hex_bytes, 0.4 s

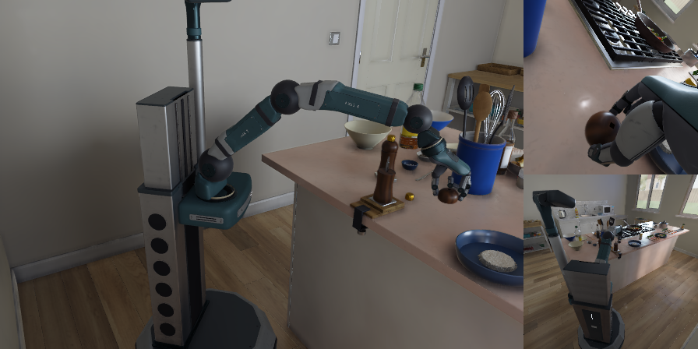R 527 509 1031, 3 100 6, 90 0 -44, 30, tips 15 15 124, 15 77 125, 7 44 67. Base. Camera 578, 1 41 91, 100 -2 0

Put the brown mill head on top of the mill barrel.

7D94E7489800800800D798008008008008008008008017D7800800800
